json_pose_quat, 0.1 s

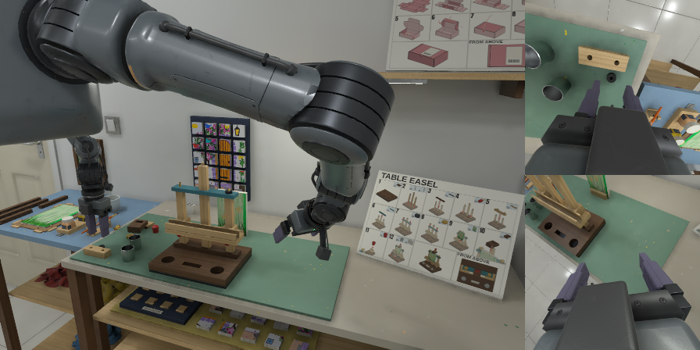R 487 -238 204, 28 68 -68, 93 -38 0, 94. L 225 412 73, 0 0 -100, -43 90 0, 44. Base. Camera -152 -757 605, 68 68 -29, 71 -71 0
{"right": {"position": [0.487, -0.238, 0.204], "rotation": [0.225, -0.759, -0.511, -0.334], "gripper": 0.094}, "left": {"position": [0.225, 0.412, 0.073], "rotation": [0.000, 0.220, -0.975, -0.001], "gripper": 0.044}, "base": [0.000, 0.000, 0.000]}

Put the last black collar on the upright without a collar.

{"left": {"position": [0.225, 0.411, 0.066]}}
